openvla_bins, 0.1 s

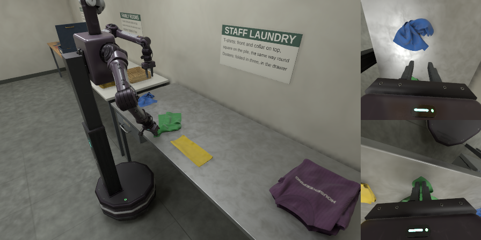R -179 103 1484, 26 55 80, -87 -23 44, 6. L -269 -390 1802, 3 84 54, 81 -34 47, 37. Base. Camera 1693, -4 -84 -54

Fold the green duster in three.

128 128 128 128 128 128 18 128 128 128 128 128 128 85 128 128 128
